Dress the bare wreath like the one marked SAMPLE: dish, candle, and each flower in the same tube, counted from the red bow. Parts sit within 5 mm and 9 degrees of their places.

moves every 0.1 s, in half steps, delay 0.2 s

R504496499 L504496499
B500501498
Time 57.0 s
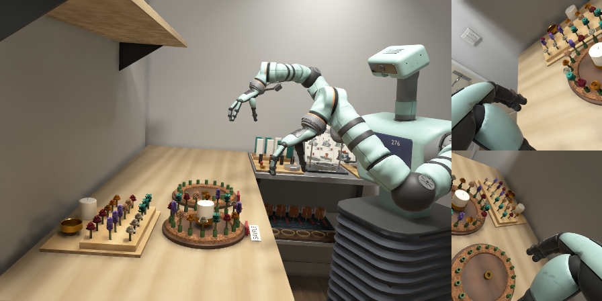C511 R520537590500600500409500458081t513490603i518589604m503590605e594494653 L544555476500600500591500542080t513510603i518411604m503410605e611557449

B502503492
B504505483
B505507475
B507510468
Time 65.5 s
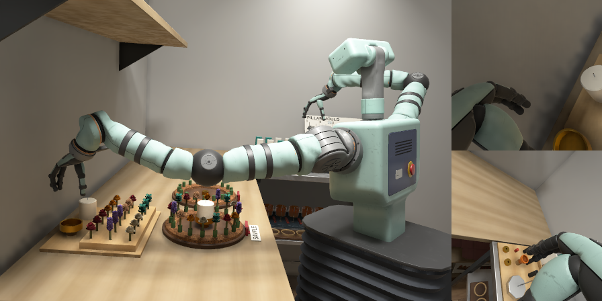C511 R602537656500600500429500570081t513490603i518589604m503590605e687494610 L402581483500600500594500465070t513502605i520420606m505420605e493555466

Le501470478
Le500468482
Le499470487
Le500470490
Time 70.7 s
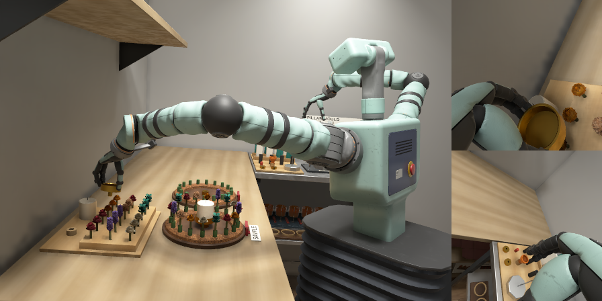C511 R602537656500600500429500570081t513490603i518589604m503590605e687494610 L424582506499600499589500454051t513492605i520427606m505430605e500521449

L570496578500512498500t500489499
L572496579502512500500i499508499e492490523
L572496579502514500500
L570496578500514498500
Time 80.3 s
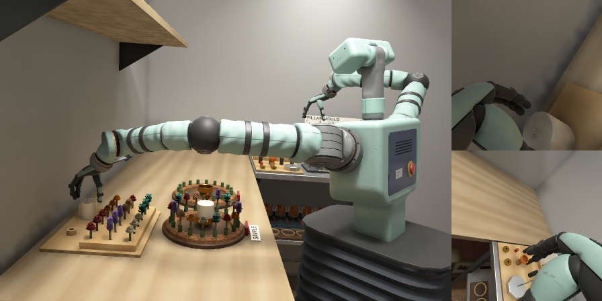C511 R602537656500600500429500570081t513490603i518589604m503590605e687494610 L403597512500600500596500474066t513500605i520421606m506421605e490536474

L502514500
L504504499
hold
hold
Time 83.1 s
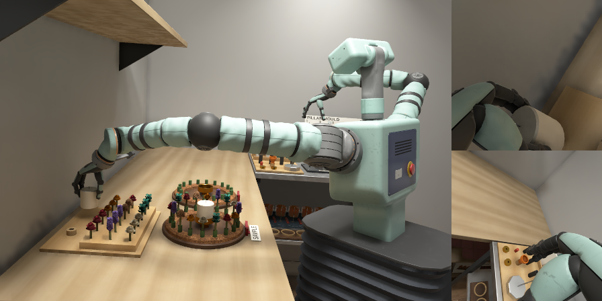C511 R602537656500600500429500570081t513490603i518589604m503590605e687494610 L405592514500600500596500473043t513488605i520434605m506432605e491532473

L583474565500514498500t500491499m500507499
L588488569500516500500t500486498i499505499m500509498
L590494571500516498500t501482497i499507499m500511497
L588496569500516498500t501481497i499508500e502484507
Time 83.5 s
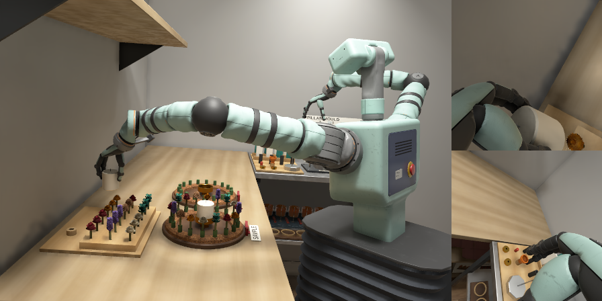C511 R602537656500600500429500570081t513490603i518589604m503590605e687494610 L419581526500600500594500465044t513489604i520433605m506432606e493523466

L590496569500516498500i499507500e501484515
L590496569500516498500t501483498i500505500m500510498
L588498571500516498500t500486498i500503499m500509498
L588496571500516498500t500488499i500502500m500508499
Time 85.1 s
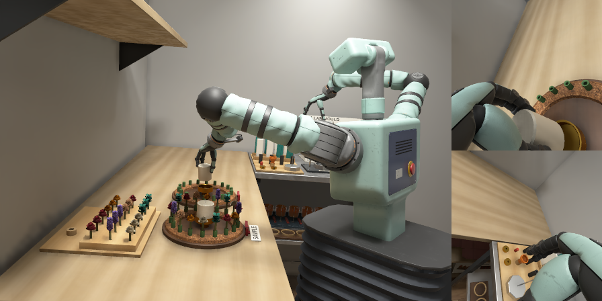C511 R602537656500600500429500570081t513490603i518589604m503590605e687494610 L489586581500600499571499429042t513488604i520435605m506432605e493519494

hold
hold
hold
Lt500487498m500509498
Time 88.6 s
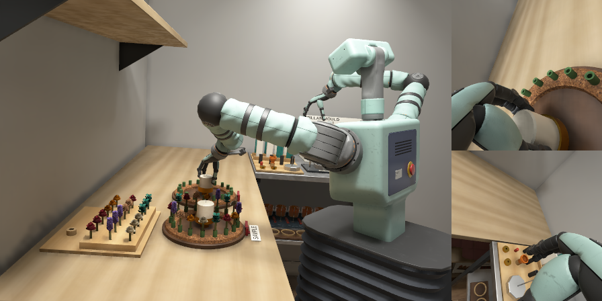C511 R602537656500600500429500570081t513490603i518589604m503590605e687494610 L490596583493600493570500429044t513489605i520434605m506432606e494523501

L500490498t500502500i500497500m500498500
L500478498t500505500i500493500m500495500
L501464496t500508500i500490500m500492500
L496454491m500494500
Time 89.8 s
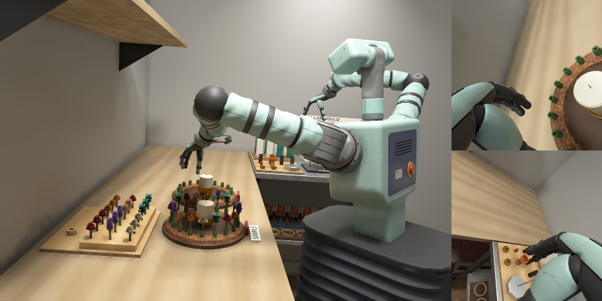C511 R602537656500600500429500570081t513490603i518589604m503590605e687494610 L473582565489599493568502427064t513499605i520423605m506422605e493517481

L429496425501502504500
L429498425501504504500
L429498425499504504500
L429500425499502504500
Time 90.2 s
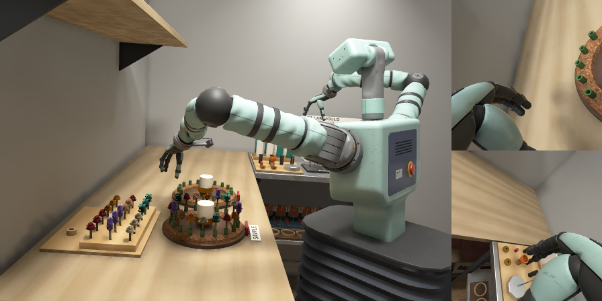C511 R602537656500600500429500570081t513490603i518589604m503590605e687494610 L457583549487599494566504425064t513499605i520423605m506422605e495518466

L431502426501502504500
L436514431501504504500
L446526442499504504500
L466530461
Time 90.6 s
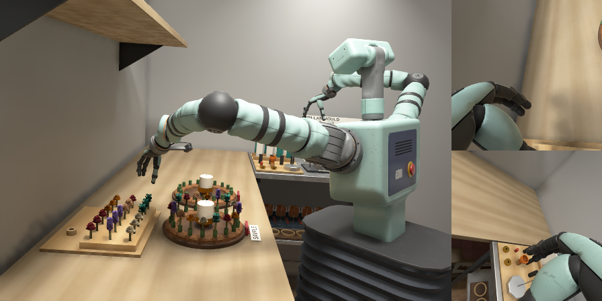C511 R602537656500600500429500570081t513490603i518589604m503590605e687494610 L441584532484599494564506423064t513499605i520423605m506422605e497520456

L484528482500500502500e496504507
L496516493
hold
hold
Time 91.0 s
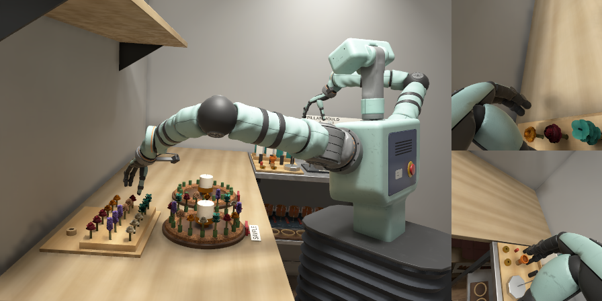C511 R602537656500600500429500570081t513490603i518589604m503590605e687494610 L434591525483598494563506422064t513499605i520423605m506422605e497522455

hold
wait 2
L502498500
L503496503
hold
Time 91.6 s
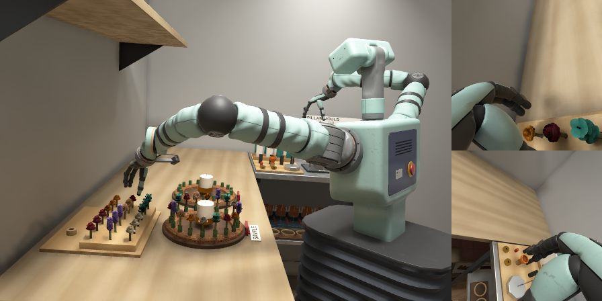C511 R602537656500600500429500570081t513490603i518589604m503590605e687494610 L434591525483598494563506423064t513499605i520423605m506422605e497522455

hold
L502498499
hold
Lt500496500i500507501m500505500
Lt500490500i500513501m500511500
Lt500489500i500512500m500512500
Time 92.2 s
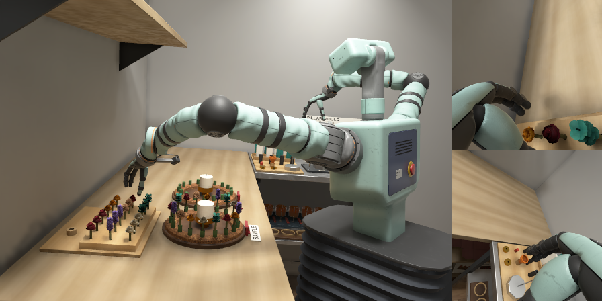C511 R602537656500600500429500570081t513490603i518589604m503590605e687494610 L434591526483598494563506423064t513499605i520423605m506423605e497522455

Lt499490500i500510500m500512500
Lt499490500m500505500
Lt500501500i500501500m500501500
Lt501492499i499507499m500506499
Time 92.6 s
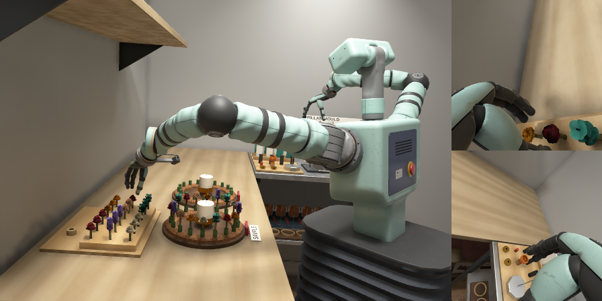C511 R602537656500600500429500570081t513490603i518589604m503590605e687494610 L434591526483598494563506423038t513487605i520437606m506437606e497522455

Lt500499500i500502500m500503500
Lt500493499i500504499m500504499
Lt500499500i500498500m500499500
L502504499
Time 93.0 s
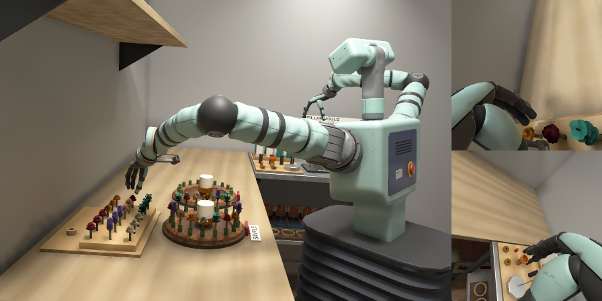C511 R602537656500600500429500570081t513490603i518589604m503590605e687494610 L434591526483598494563506423029t513482605i520441605m506441605e497522455

L502518499t500501500
L502534499
L500548498
L500546498
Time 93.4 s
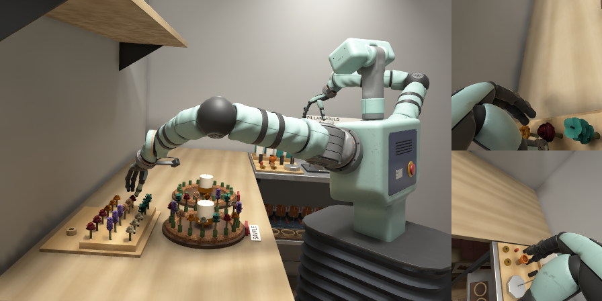C511 R602537656500600500429500570081t513490603i518589604m503590605e687494610 L434594526483598494563506423029t513481604i520440605m506440605e497523455

L502532500
L502516499
L504504499
hold
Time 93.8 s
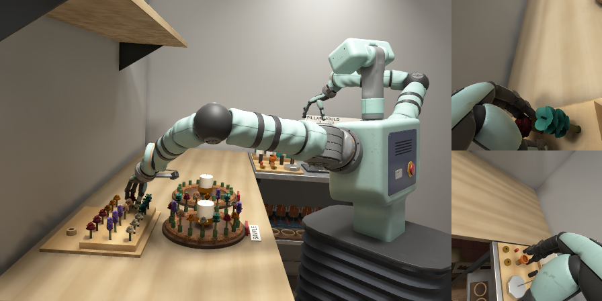C511 R602537656500600500429500570081t513490603i518589604m503590605e687494610 L434603526483598494563506423029t513482604i520440605m506440605e495527458

L502498499
hold
Lt500495500i500505500m500505500
hold
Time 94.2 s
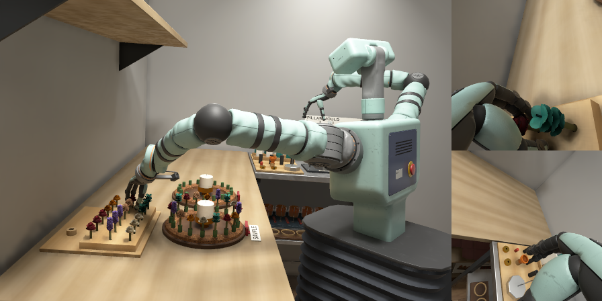C511 R602537656500600500429500570081t513490603i518589604m503590605e687494610 L434604526483598494563506423029t513482604i520440605m506440605e495527458

Li500505500m500505500
Lt500496500i500505500m500505500
Li500505500m500505500
Lt500497500i500505500m500505500
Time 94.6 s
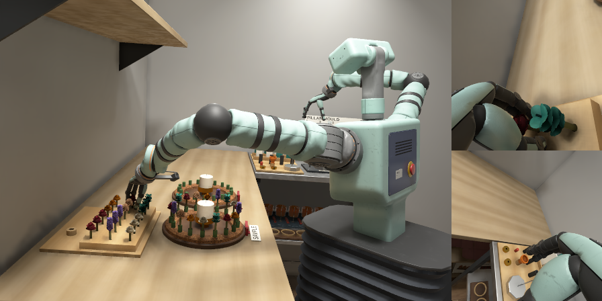C511 R602537656500600500429500570081t513490603i518589604m503590605e687494610 L434604526483598494563506423019t513477604i520445605m506445605e495527458

Lt500496500i500505500m500505500
Lt500496500i500504500
Lt500496500
Lt500499500
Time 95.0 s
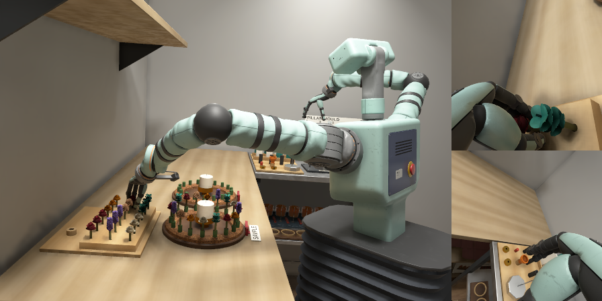C511 R602537656500600500429500570081t513490603i518589604m503590605e687494610 L434604526483598494563506423009t513473604i520451606m506451605e495527458

Lt500498499i500502499m500502499
Lt499500500i500501500m500501500
L502488500t500498500i500501500m500501500
L502476500
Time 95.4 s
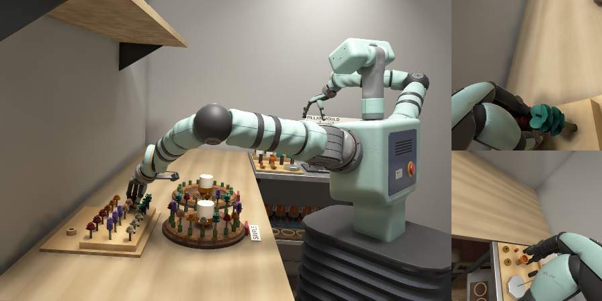C511 R602537656500600500429500570081t513490603i518589604m503590605e687494610 L434604526483598494563506423004t513470604i520454605m506453605e495527458

L502458499t500499500i500499500m500499500
L502438499
L504424501
L508418502
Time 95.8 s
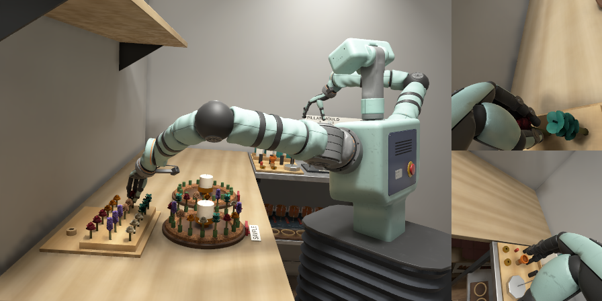C511 R602537656500600500429500570081t513490603i518589604m503590605e687494610 L434597526482598494563507423003t513469604i520453605m506453605e496525457

L523426514500502500500
L546442532500504500500
L564462548500506500500
L577480558500508500500e499484514
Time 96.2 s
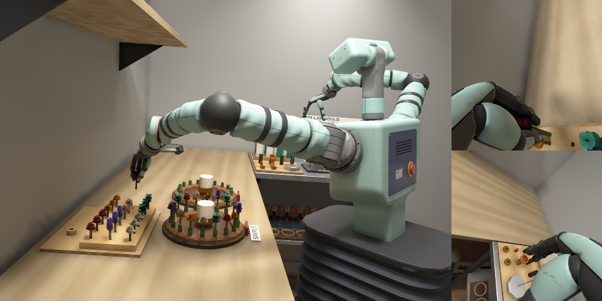C511 R602537656500600500429500570081t513490603i518589604m503590605e687494610 L438582528482598494562507422004t513469604i520453605m506452605e498520453

L582488561500508500500
L584494561500508500500
L586498562500508500500
L586498562500508498500
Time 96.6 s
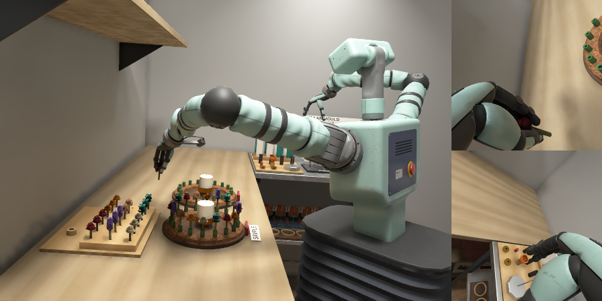C511 R602537656500600500429500570081t513490603i518589604m503590605e687494610 L454578541481598495558507419004t513469604i520453605m506452605e499517455

L584498561500508498500
L584498561500508500500
L584496559500508500500e489490561
L584496559500508498500e492486566
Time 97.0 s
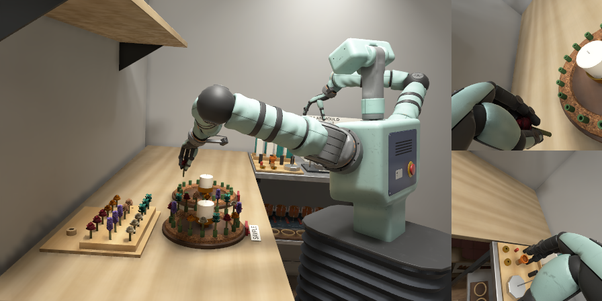C511 R602537656500600500429500570081t513490603i518589604m503590605e687494610 L473578555481598496553507415004t513469604i520453605m506452605e496517463

L584498561500508498500
L584498561500508500500
L584500561500508500500
L584504559502508500500
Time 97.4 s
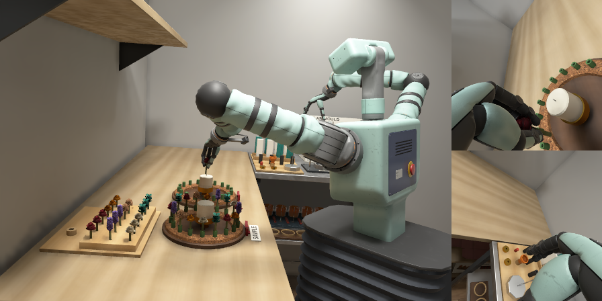C511 R602537656500600500429500570081t513490603i518589604m503590605e687494610 L492578569481598497548507412004t513469604i520453605m506452605e494514478

L578518554502508500500
L565534546500508498500
L545540534
L523538514e504522536
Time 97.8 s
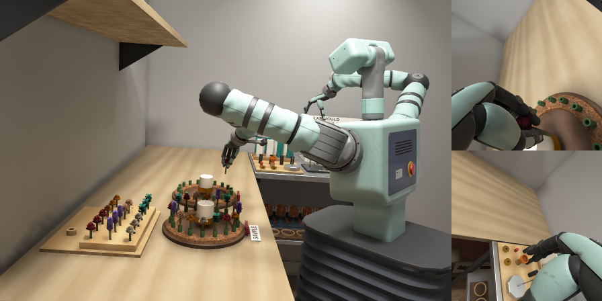C511 R603537656500600500429500570081t513490603i518589604m503590605e687494610 L509581582481598498542507410004t513469604i520453605m506452605e495515496

L508528502502502500500e501512515
Le499508504
L501500496
hold
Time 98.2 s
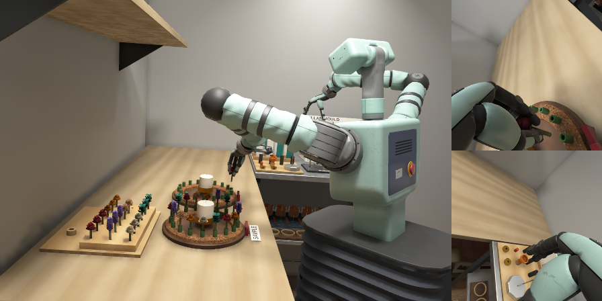C511 R602537656500600500429500570081t513490603i518589604m503590605e687494610 L514589586481598499541507409004t513469604i520453605m506452605e496519505

L500496498
hold
hold
L499496496
hold
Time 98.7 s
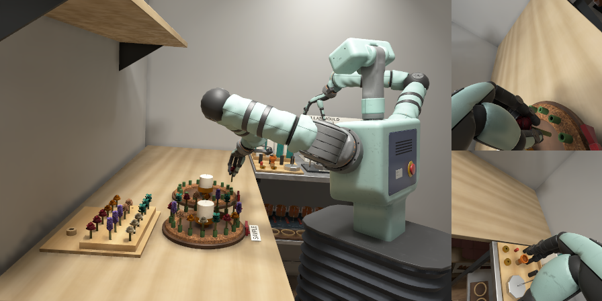C511 R603537656500600500429500570081t513490603i518589604m503590605e687494610 L514589586481598499541507409004t513469604i520453605m506452605e496519505

L499496496
hold
hold
L505504497
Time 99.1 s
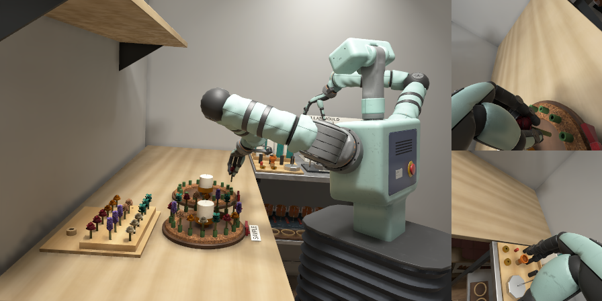C511 R603537656500600500429500570081t513490603i518589604m503590605e687494610 L514589585481598499541507409004t513469604i520453605m506452605e496519505

L507510498
L504514499
L502518499
L496522499
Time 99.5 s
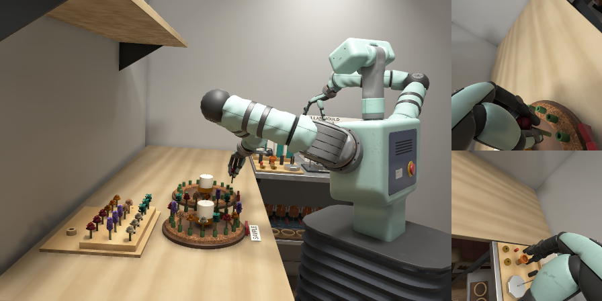C511 R603537656500600500429500570081t513490603i518589604m503590605e687494610 L514591586481598499541507409004t513469604i520453605m506452605e496520505

L492520500
L497518497
L501516494
L503514495
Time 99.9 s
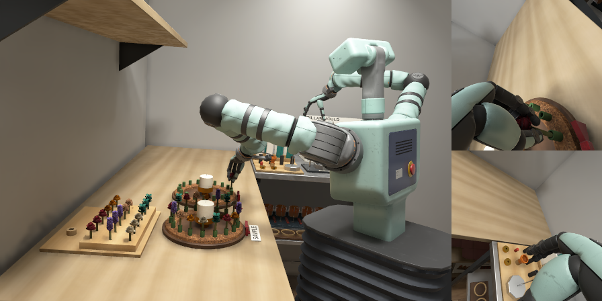C511 R602537656500600500429500570081t513490603i518589604m503590605e687494610 L514596586481598499541507409004t513469604i520453605m506452605e495524506

L503512495
L501506496
hold
hold
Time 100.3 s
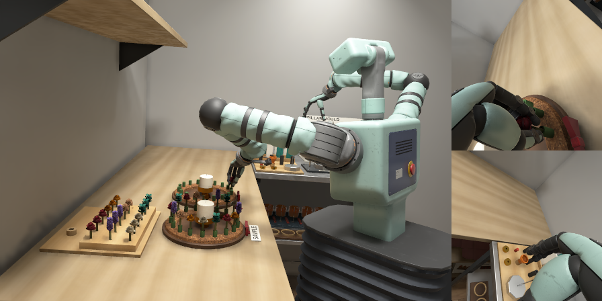C511 R603537656500600500429500570081t513490603i518589604m503590605e687494610 L514599585481598499541507409004t513469604i520453605m506452605e495526507

Lt500503500i500497500m500497500
L500494498t500509500i500491500m500491500
Lt500512500i500488500m500488500
L500494498
hold
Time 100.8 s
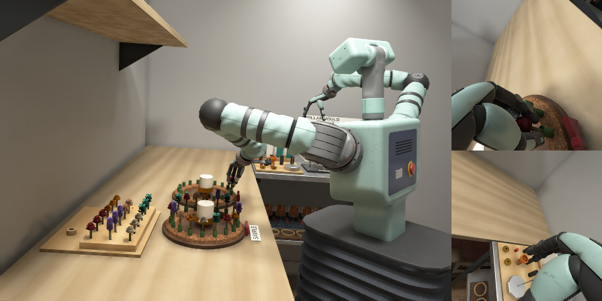C511 R602537656500600500429500570081t513490603i518589604m503590605e687494610 L514599586481598499541507409014t513474604i520447605m506447605e495526507

L501492496
L501478496
L501464496
L496450493
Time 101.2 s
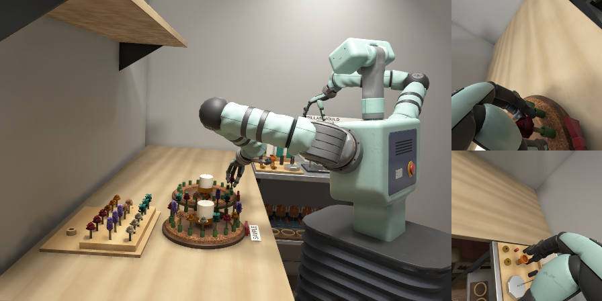C511 R602537656500600500429500570081t513490603i518589604m503590605e687494610 L514598585481598499541507409028t513481604i520440605m506440605e495526507

L490440483500498500500
L475448459500494500500
L458460436500492500500e495472429
L447476421500490500500e494480414
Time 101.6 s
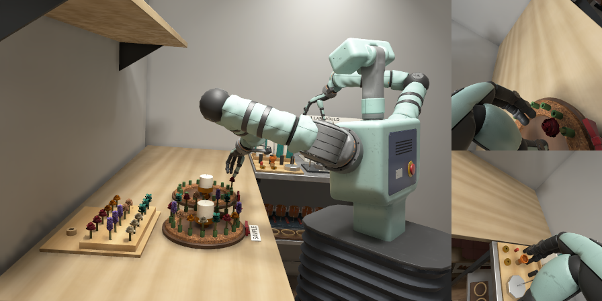C511 R603537656500600500429500570081t513490603i518589604m503590605e687494610 L512587583481598499542507409029t513481604i520440605m506440605e495520503

L441488414498488500500
L439496413498488500500
L438498415500488500500
L441498414500488500500
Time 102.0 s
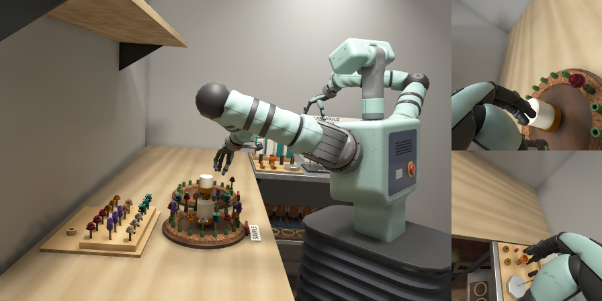C511 R602537656500600500429500570081t513490603i518589604m503590605e687494610 L500583566481598498549507413029t513481604i520440605m506440605e493515484

L441498414498488500500
L442498414498488500500
L442498414500488500500
L440498416500488500500
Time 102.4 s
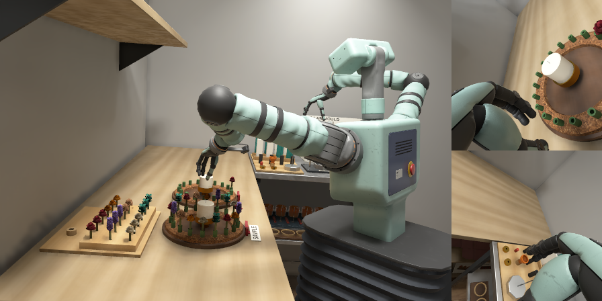C511 R602537656500600500429500570081t513490603i518589604m503590605e687494610 L487583547482598496556507417029t513481604i520440605m506440605e496517462

L440498416498488501500
L442496416498488501500
L442496414500488500500
L442496416500490500500
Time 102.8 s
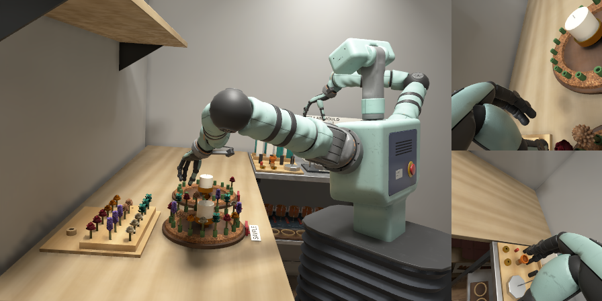C511 R602537656500600500429500570081t513490603i518589604m503590605e687494610 L473583528482598494563507423029t513481604i520440605m506440605e504518444

L442498416500490500500
L442498416500488500500
L442500416500488502500
L445506419500488502500
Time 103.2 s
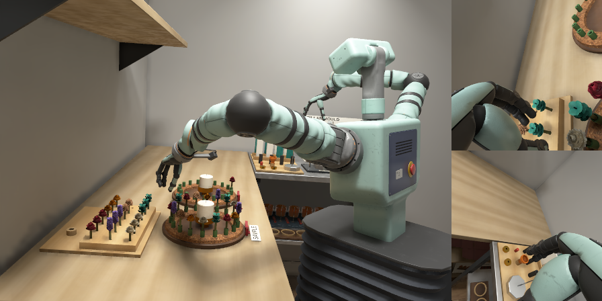C511 R602537656500600500429500570081t513490603i518589604m503590605e687494610 L460583510483598493569507428029t513481604i520440605m506440605e513518433

L451514429500490500500e512508486
L467520449498494500500
L484520473498496501500
L495512488
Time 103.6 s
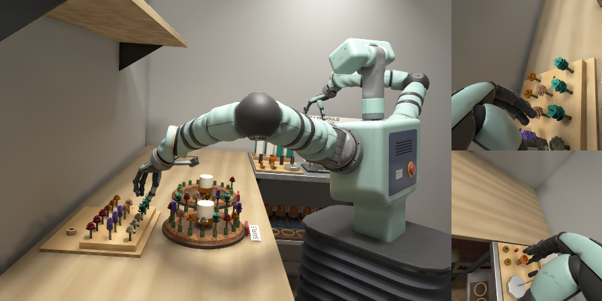C511 R602537656500600500429500570081t513490603i518589604m503590605e687494610 L448586493484598492575507434029t513481604i520440605m506440605e517518429

hold
hold
L502496500
hold
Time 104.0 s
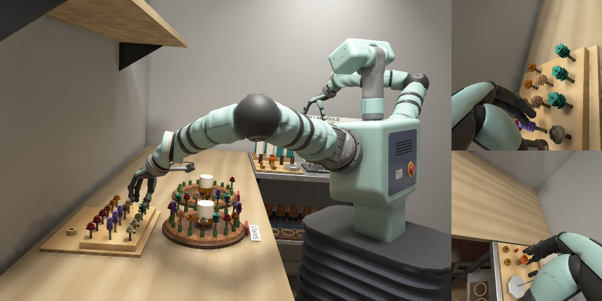C511 R602537656500600500429500570081t513490603i518589604m503590605e687494610 L447588491483598491575507435029t513481604i520440605m506440605e517519429

L502506500
L502524500
L502542500
L502554500502500500500
L502552500
